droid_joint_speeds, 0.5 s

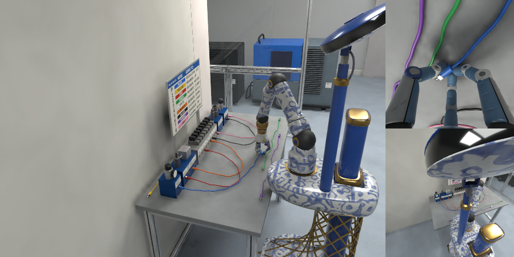R joints 46 40 -4 117 6 24 -53, 320 -305 834, -1 1 -100, 100 -3 -1, 9, tips 0 -16 146, 7 10 143, -4 8 141. Torso joints 571. Base. Camera 26 1469 1928, 36 -82 -45, -93 -37 -7

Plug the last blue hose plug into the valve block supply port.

[-0.03, -0.16, 0.03, -0.05, -0.11, 0.20, -0.11, 1.00, 0.000, -0.004, 0.004, 0.002, 0.002, 0.004, -0.004, 0.002, 0.004, 0.000, 0.000, 0.000, 0.000]
